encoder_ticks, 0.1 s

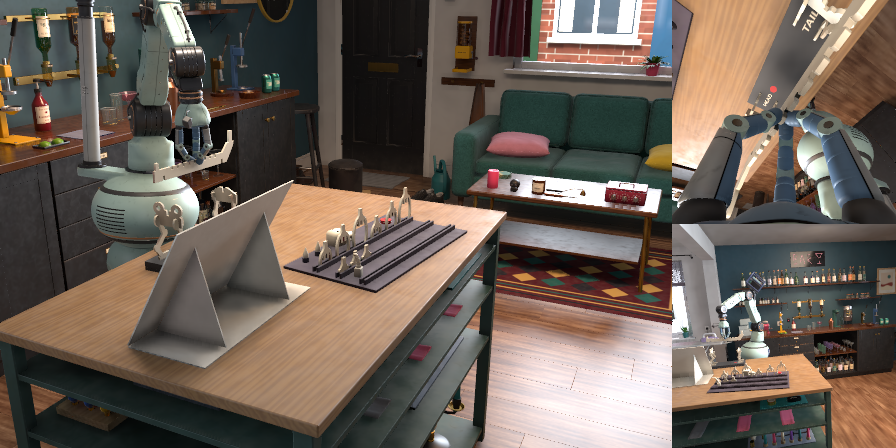R joints 127 23 97 6 64 140, -293 -397 261, 1 0 -100, 0 100 0, 1, tips 0 -10 146, 5 6 145, -5 6 145. Torso joints 307. Base. Camera -1714 -1543 683, 84 43 -32, 46 -89 0
3496,2308,3156,2111,2770,3640,1,0,-10,146,5,6,145,-5,6,145,307,0,0,2048

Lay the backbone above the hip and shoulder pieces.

3493,2315,3168,2113,2751,3642,28,0,17,128,-21,-11,121,23,-13,119,307,0,0,2048
